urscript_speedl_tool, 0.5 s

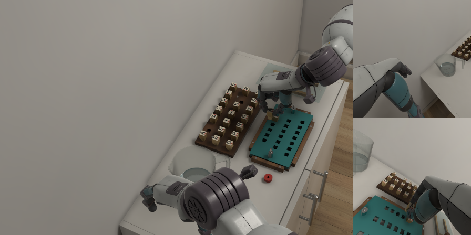R 182 1150 1009, -8 100 3, -86 -8 50, 3, tips 21 40 153, 24 74 155, 9 54 80. L -76 934 527, -1 100 0, 76 0 -65, 119, tips 22 14 152, 30 -130 154, 6 -130 154. Camera 1242, -7 75 65, 100 9 0

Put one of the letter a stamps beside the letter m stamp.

speedl(in_tool([-0.009, -0.017, 0.041, 0.00, -0.01, 0.00]), a=5) # right
rq_move(255) # right
set_thumb([0.000, 0.000, 0.000]) # right
set_index([0.000, 0.000, 0.000]) # right
set_middle([0.000, 0.000, 0.000]) # right
speedl(in_tool([0.000, 0.000, 0.000, 0.00, 0.00, 0.00]), a=5) # left
rq_move(0) # left
set_thumb([0.000, 0.000, 0.000]) # left
set_index([0.000, 0.000, 0.000]) # left
set_middle([0.000, 0.000, 0.000]) # left
